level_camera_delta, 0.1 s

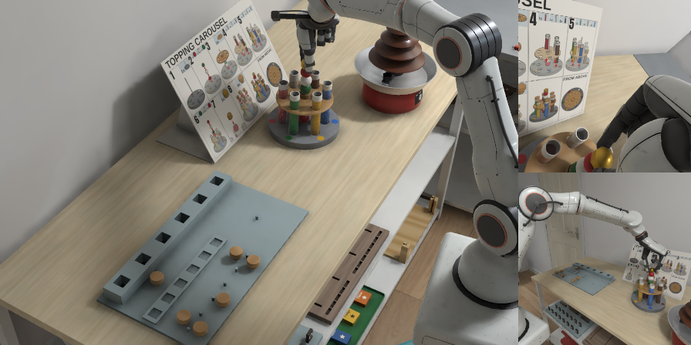R 126 1076 1681, 0 100 -1, -5 1 100, 9, tips 14 44 175, 22 85 176, 9 64 89, -14 61 80, -31 60 73. Base. Camera 1290, 0 66 76, 100 0 0

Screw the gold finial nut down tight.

R502499501501519499491t515539485i506468486m500500500r500500500l501500500 B500500500
